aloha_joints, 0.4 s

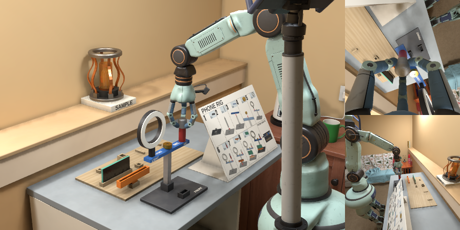R joints -2 9 107 0 57 -118, 433 17 1104, 1 1 -100, -50 87 0, 24, tips 0 -20 145, 17 11 144, -16 10 145. Torso joints 307. Base. Camera -494 1313 1719, 56 -75 -34, -80 -60 1
[-0.038, 0.164, 1.875, 0.002, 0.996, -2.057, 0.17, 0.000, -0.020, 0.145, 0.017, 0.011, 0.144, -0.016, 0.010, 0.145, 0.307, 0.000, 0.000, 0.000]

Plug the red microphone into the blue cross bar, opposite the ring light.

[-0.037, 0.160, 1.869, 0.004, 1.013, -2.059, 0.20, 0.000, 0.014, 0.123, -0.021, -0.013, 0.109, 0.025, -0.014, 0.106, 0.306, 0.000, 0.000, 0.000]
